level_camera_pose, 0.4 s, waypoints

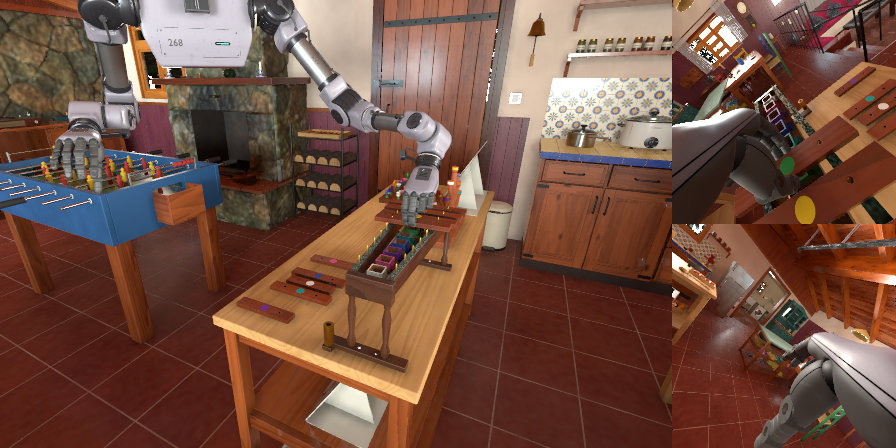R -533 205 758, 16 87 -47, 42 -49 -76, 96, tips 15 -12 123, 26 105 124, 5 106 125, -16 106 122, -40 102 103. L 200 347 879, 1 100 -1, 47 0 88, 29, tips 16 -25 124, 22 -69 125, 5 -69 126, -12 -43 56, -28 -40 51. Base. Camera 574, 0 38 92, 100 1 0
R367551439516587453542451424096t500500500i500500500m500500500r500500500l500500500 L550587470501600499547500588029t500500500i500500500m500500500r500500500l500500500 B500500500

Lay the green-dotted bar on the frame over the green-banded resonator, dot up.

L550589470501600499547500588014t502481495i499510497m500509497l500501500
